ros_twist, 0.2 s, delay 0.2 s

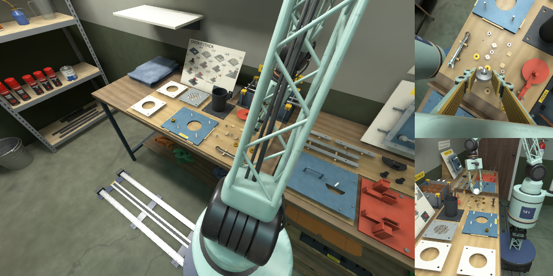R 164 -468 103, 17 21 -96, 38 -92 -13, 47. Base. Camera 23 145 678, 37 -56 -74, -83 -55 0

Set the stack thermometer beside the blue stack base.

twist: {linear: {x: 0.146, y: 0.036, z: 0.002}, angular: {x: 0.01, y: 0.36, z: 0.50}}
gripper: {position: 0.043}
cmd_vel: {linear: {x: 0.000, y: 0.000}, angular: {z: 0.00}}
